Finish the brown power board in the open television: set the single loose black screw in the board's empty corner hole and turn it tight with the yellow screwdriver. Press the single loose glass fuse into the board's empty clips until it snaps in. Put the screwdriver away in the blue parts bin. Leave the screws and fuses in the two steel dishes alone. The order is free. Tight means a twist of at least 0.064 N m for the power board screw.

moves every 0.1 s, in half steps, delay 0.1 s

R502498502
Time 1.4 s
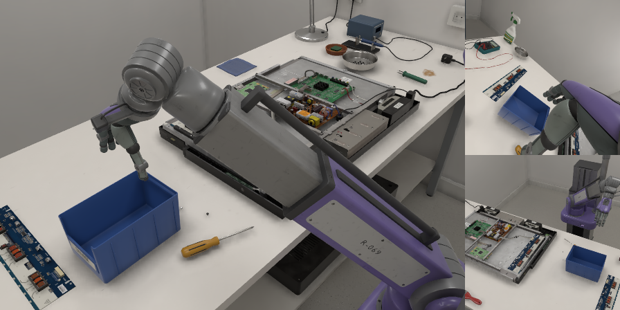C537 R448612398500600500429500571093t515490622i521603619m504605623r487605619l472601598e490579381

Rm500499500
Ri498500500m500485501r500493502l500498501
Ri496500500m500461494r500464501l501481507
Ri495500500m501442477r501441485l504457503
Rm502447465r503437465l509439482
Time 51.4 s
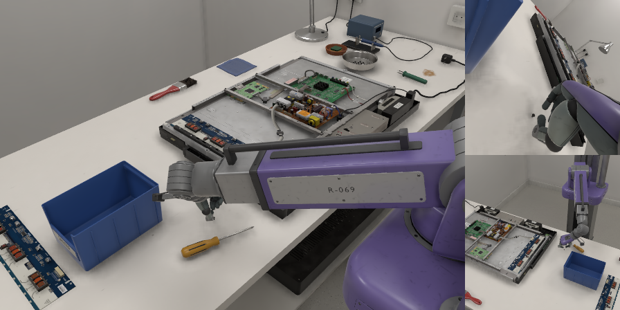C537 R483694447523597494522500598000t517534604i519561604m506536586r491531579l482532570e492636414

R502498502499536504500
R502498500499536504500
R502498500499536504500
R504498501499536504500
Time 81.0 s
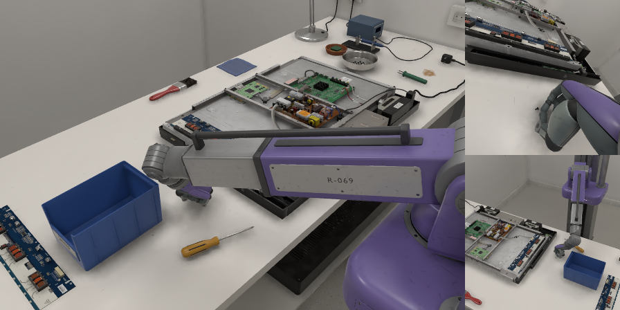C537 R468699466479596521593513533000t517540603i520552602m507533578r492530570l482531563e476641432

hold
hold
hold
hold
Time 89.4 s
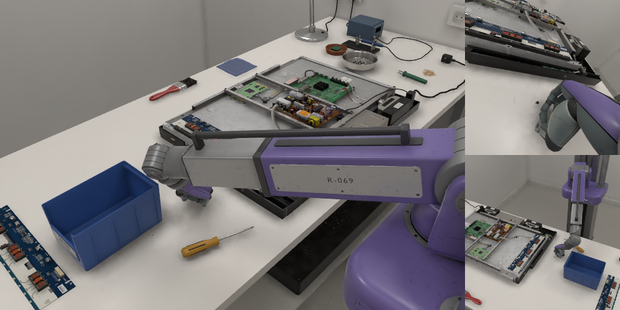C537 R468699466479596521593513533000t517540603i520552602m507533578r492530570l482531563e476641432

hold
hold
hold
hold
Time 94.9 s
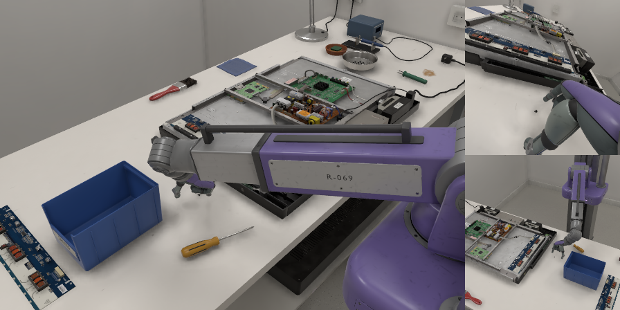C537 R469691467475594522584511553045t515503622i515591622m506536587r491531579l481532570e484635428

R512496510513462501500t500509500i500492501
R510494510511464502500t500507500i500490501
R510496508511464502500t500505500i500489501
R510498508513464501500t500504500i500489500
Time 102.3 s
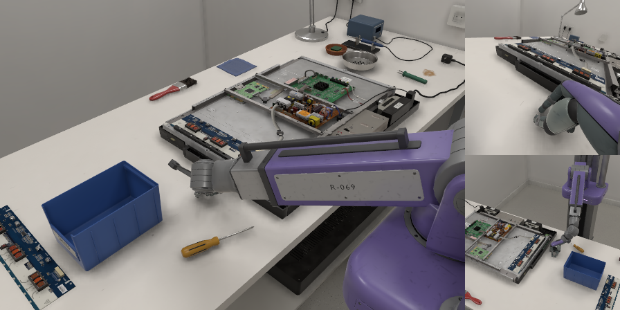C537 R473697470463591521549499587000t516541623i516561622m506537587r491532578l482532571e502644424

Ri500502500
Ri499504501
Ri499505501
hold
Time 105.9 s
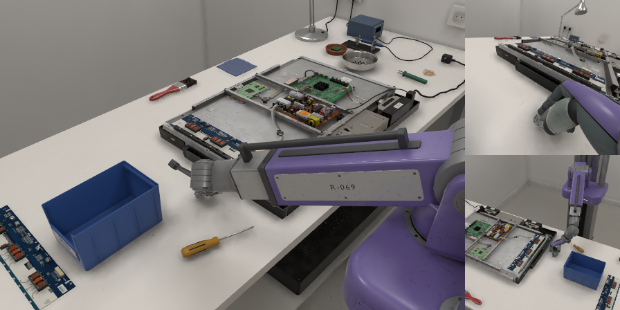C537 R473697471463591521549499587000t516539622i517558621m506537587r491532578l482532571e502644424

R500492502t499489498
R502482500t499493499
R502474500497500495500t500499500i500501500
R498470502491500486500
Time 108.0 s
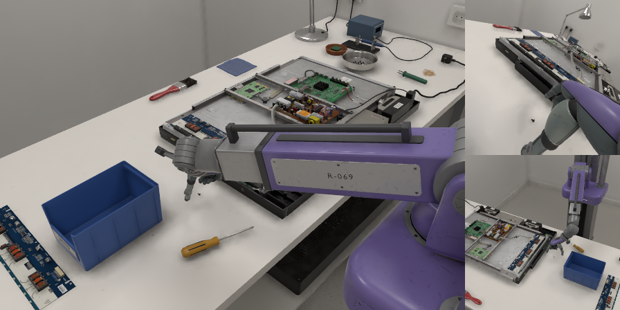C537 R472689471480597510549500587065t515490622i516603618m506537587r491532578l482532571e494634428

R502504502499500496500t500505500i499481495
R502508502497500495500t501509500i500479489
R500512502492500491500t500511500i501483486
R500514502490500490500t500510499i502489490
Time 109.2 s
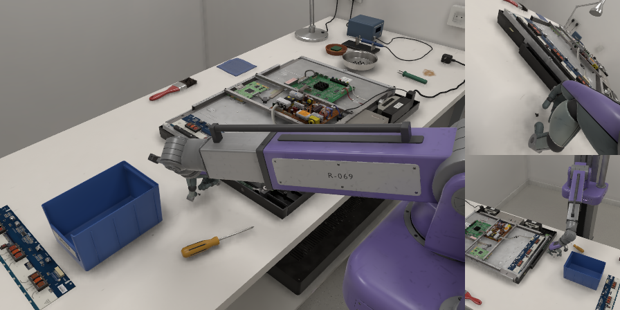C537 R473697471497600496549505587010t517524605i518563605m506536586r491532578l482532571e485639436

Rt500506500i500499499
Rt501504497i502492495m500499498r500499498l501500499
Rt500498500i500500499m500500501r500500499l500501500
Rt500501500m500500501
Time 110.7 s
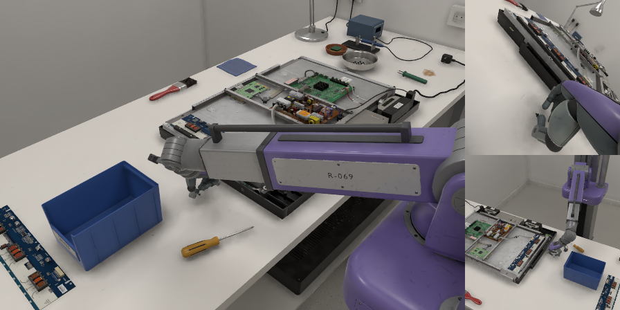C537 R473697471497600496549505587001t518534604i519562604m506537587r491531578l482532570e485639436

R502506500500502498500
R502508500500504498500
R502510500500504500500
R502508500
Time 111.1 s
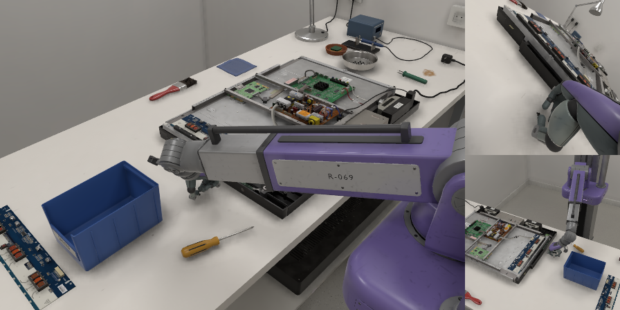C537 R473699471498600496551505586001t518534604i519562604m506537587r491531578l482532570e484641436

R502506500500502500500
R502504500
R502502502500502500500
hold
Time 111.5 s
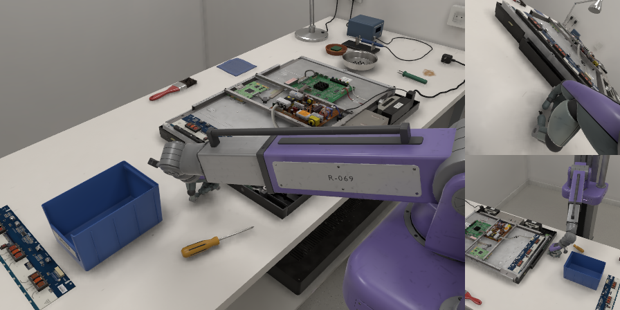C537 R473701471498600496552504585001t518534604i519562604m506537587r491531578l482532570e484642436

hold
R502498500
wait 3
R502500500
hold
R502502502498500502500
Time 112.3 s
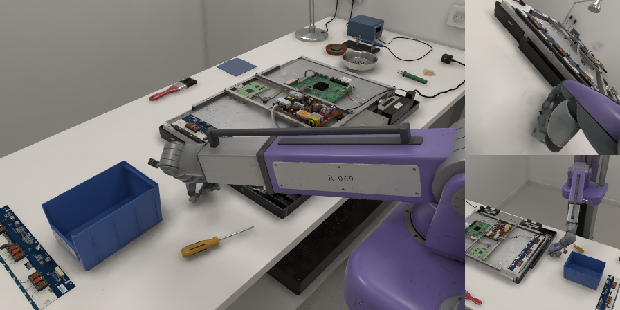C537 R473701471498600496552504585001t518534604i519562604m506537587r491531578l482532570e484642436

hold
R502498500500500500500
hold
hold
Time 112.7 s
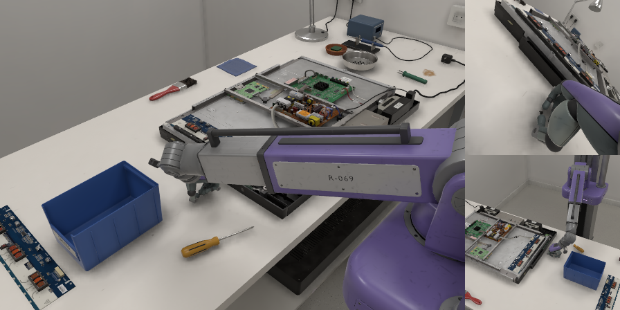C537 R473701471498600496552505585001t518534604i519562604m506537587r491531578l482532570e484642436

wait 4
Ri499501501
hold
hold
Rt500503500i500497499
Rt500505500i501495499
hold
R500498502
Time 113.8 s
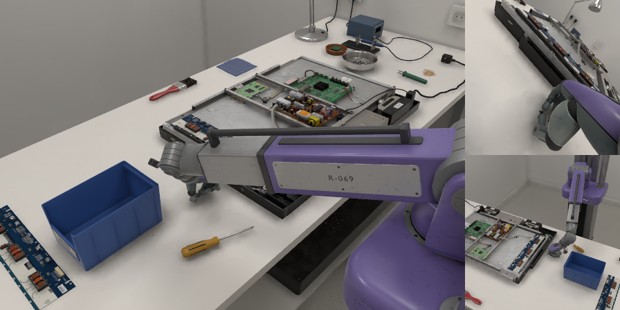C537 R473701471498600496552505585000t518537604i519558604m506537587r491531578l482532570e484642436

Rt500500499i500499499m500499499r500500499l500500499
Rt500498500i500499500m500499500l500500501
Rt500501500m499500500
Rt500501499i500498499m500500499r500500499l501500500
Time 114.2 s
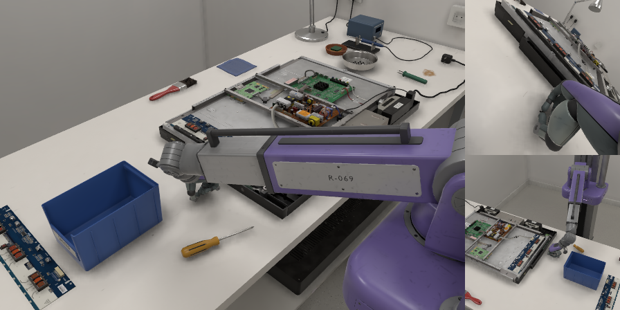C537 R472701471498600496552505585000t518538604i519556603m506536587r491531578l482532571e484642436

Rt500501500i500501500m500501500r500500499l501500500
R502500500t500501500i500501500r499500500
Rr499500500
Rr499500500
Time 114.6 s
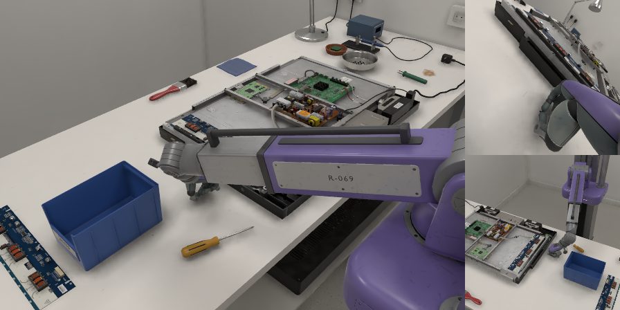C537 R472701471498600496552505585000t518539604i519557603m506537587r491531578l482532570e484642436

Rr501500500
Rr501500500
hold
hold
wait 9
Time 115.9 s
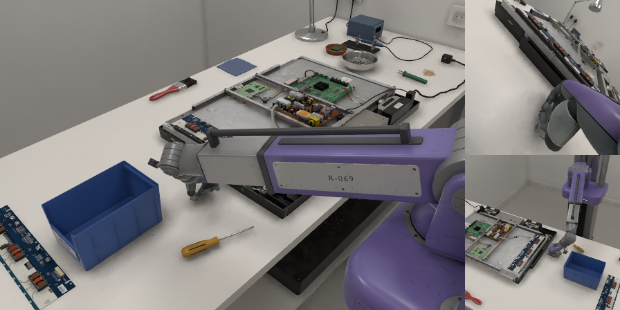C537 R472701471498600496552505585000t518539604i519557603m506537587r492531579l482532570e484642436

R502496502
R502494502
hold
R502496500
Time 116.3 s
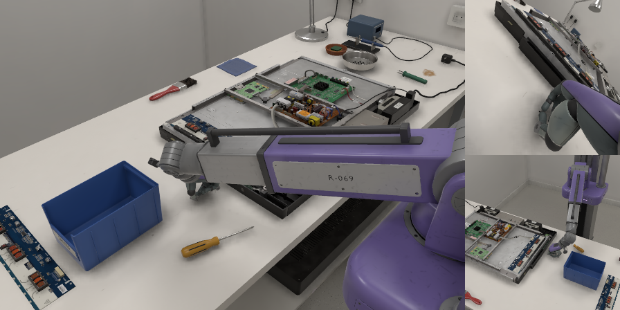C537 R473701471498600496552505585000t518539604i519557603m506537587r492531579l482532570e484642436

hold
hold
hold
hold
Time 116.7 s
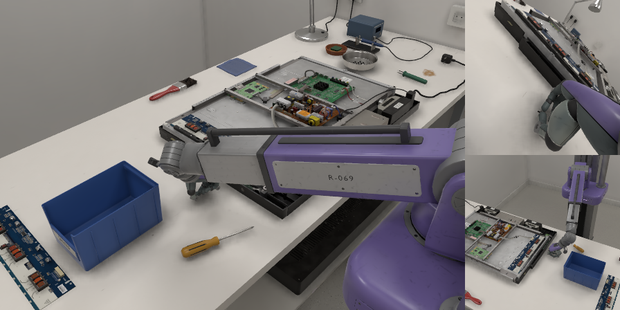C537 R473701471498600496552505585000t518539604i519557603m506537587r492531579l482532570e484642436

hold
hold
hold
hold
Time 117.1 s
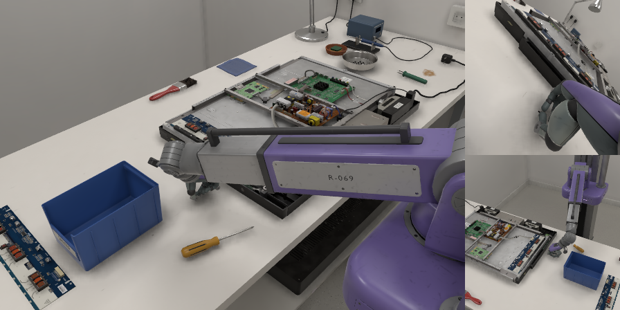C537 R473701471498600496552505585000t518539604i519557603m506537587r492531579l482532570e484642436

hold
hold
hold
hold
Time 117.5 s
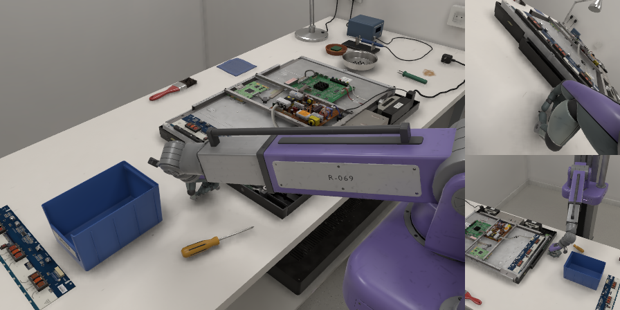C537 R473701471498600496552505585000t518539604i519557603m506537587r492531579l482532570e484642436

hold
hold
hold
hold
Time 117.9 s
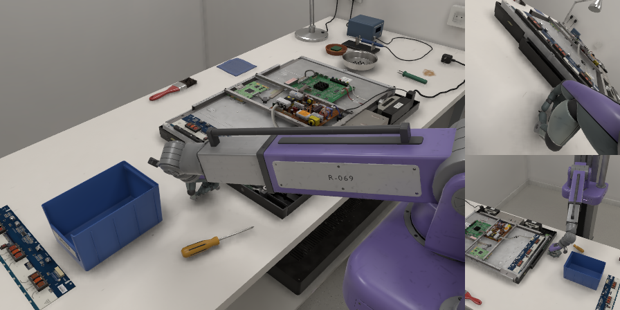C537 R473701471498600496552505585000t518539604i519557603m506537587r492531579l482532570e484642436

hold
hold
hold
hold
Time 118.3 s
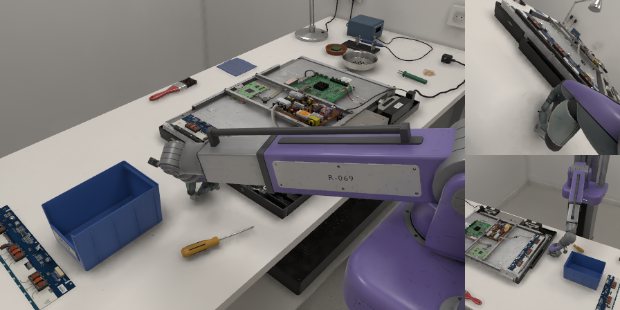C537 R473701471498600496552505585000t518539604i519557603m506537587r492531579l482532570e484642436

hold
hold
hold
hold
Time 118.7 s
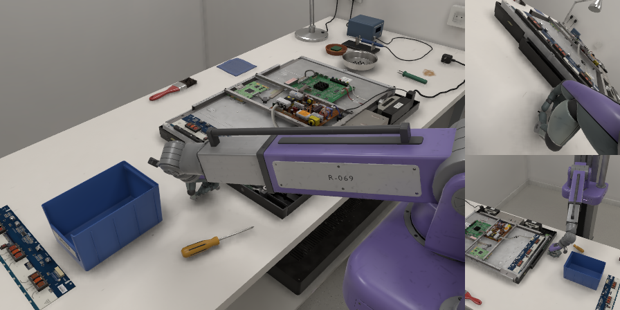C537 R473701471498600496552505585000t518539604i519557603m506537587r492531579l482532570e484642436

hold
hold
hold
hold
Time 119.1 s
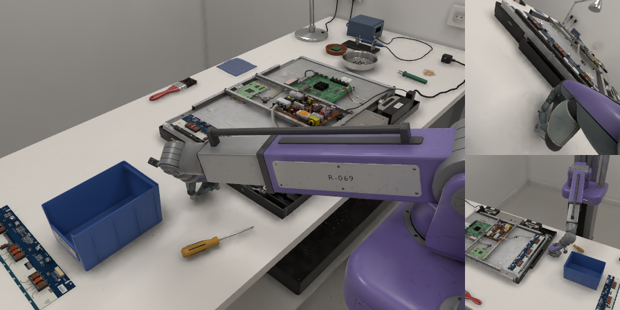C537 R473701471498600496552505585000t518539604i519557603m506537587r492531579l482532570e484642436

Rt500496501i499503501
hold
Rt500496500i499503501
hold
R502498500500502502500i500501500
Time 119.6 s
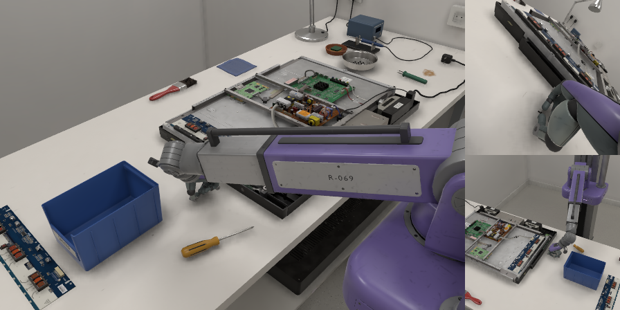C537 R473701471498600496552505585000t518535604i519560604m506537587r492531579l482532570e484642436

R502498500505510503500
R502498500507518505500
R500500500508522507500
R500502500508518507500
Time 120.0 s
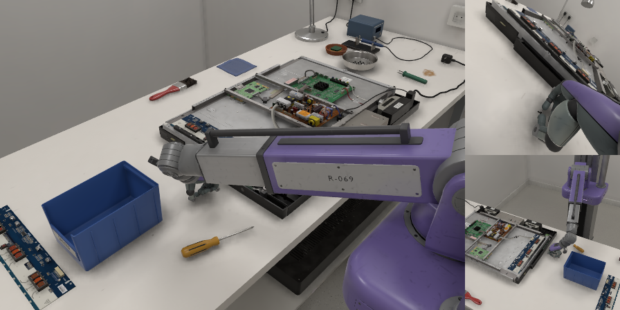C537 R472701471493600501562503578000t518535604i519560604m506537587r492531579l482532570e483642435

R502502500505510503500
hold
R502500500
hold
hold
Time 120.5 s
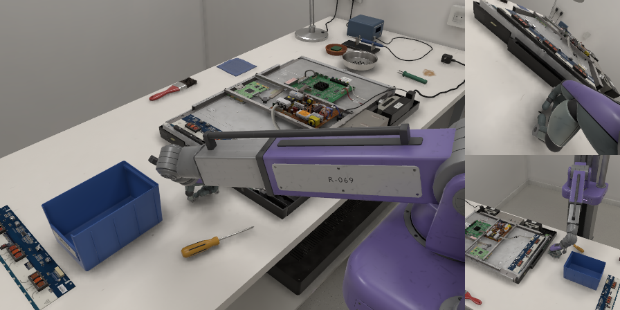C537 R472701471493600503564503576000t518535604i519560604m506537587r492531579l482532570e482643435

R502500502
hold
hold
R502498500
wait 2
Rt499503500i500497499
Rt500505500i501496499
Ri501496499
Ri500496499
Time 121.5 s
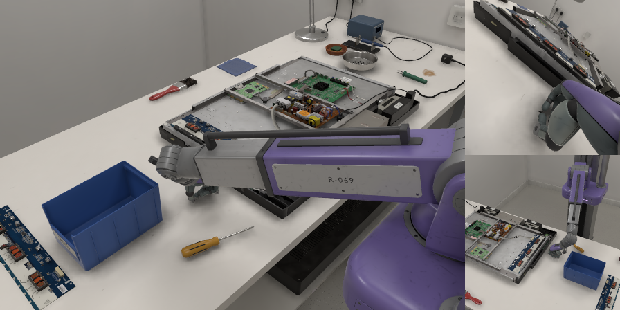C537 R472701471493600503564503576000t518539604i520557603m506537587r492531579l482532570e482643435

Rt500502500i500496499
Rt500499500i500498500
Rt500499499m500499498r500499498l500500499
Rm500498496r500499496l501500497
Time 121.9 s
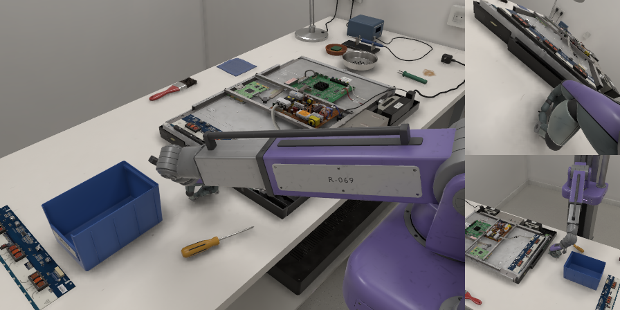C537 R472701471493600503564503576000t518539604i519555603m506537586r492531578l482532570e482643435

Rt500502499i500498499m500498496l501499497
Rm500498496r500499496l501499497
Rm500499496r500499496l501500497
Ri500498499m500499496r500499496
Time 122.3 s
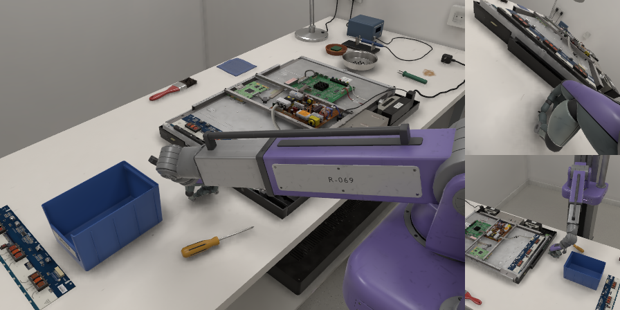C537 R472701471493600503564503576000t517539604i520554602m506534581r492530573l483531565e482643435

Rt500503499r500499496l501500498
hold
R502496500m500500499r500500497
R502494500l501500500
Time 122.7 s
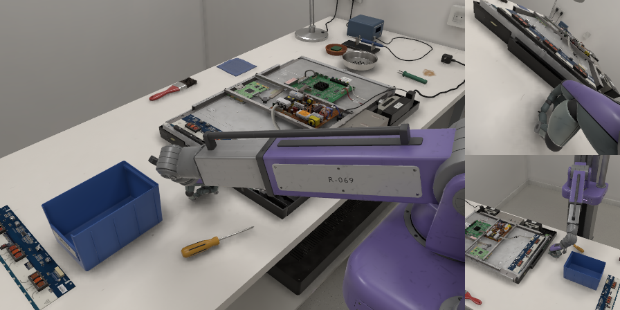C537 R472701471493600503564503576000t517539604i520554602m506534579r492529571l483531564e482643435

R502492502m500500499
R502492502t501503498l501500500
hold
hold
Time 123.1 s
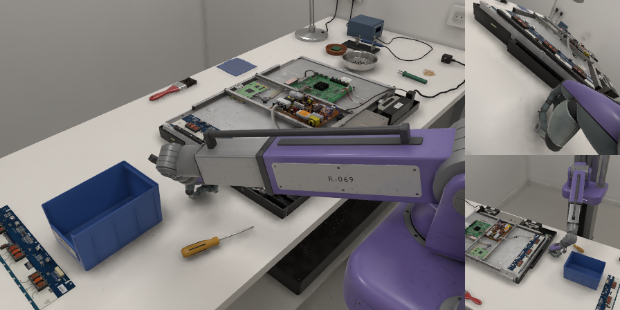C537 R472700471493600503564503576000t518539604i520554602m507534578r492530571l483531563e482642435

hold
hold
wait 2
R503498497498494500500
R505498493498486500500
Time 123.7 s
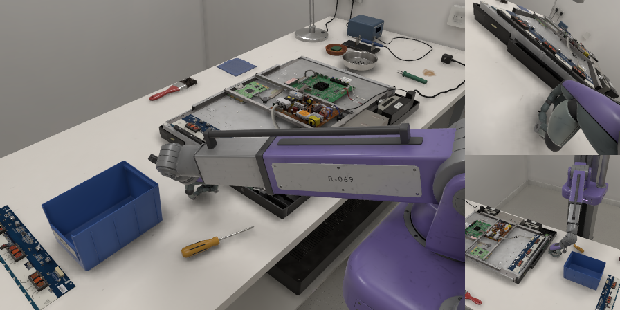C537 R472700471493600503564503577000t518539604i520554603m507534578r492530570l483531563e483642435

R508496490498476500500
R510496488498468498500
R512496487498464498500
R510498488498466500500
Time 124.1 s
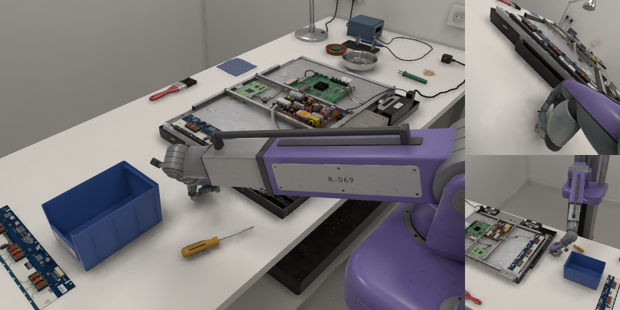C537 R473700469494600499548504588000t518539604i520554603m507534578r492530570l483531563e489641431

R510496488498466500500
R510496488498464498500
R508496490498466498500
R508496490498466500500
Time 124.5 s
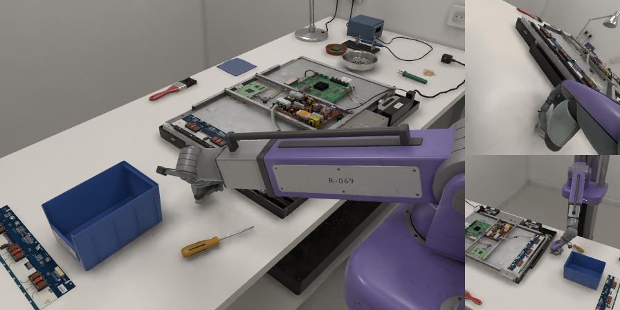C537 R475699466495600496521505598000t518539604i520554603m507534578r492530570l483531563e496640429

R508496490498466500500
R508496490498466500500
R507496492498466498500
R507496492498466498500
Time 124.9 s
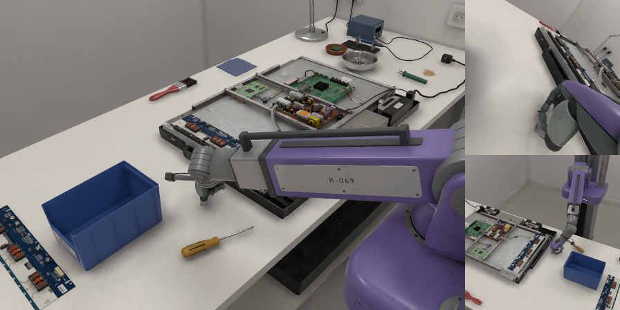C537 R476699464497600494499506600000t518539604i520554603m507534578r492530570l483531563e504639428

R506496491500472492500
R506496489503476483500
R504496489507482476500t500504497i500499500m500499499r499500498
R502494489509484474500
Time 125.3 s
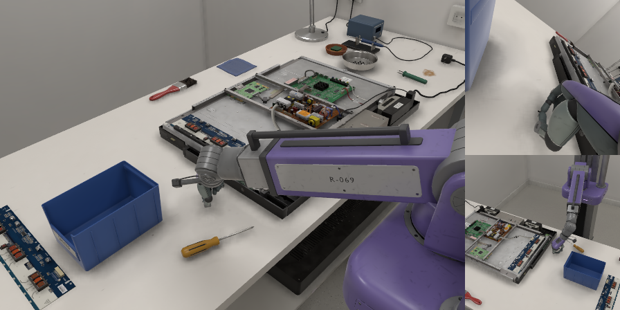C537 R478698461510599496478506597000t518539604i520554603m507534578r492530570l483531563e504638426

R500494490510484471500
R501496494510484469500
R501496496510486469500
R499496496510486471500
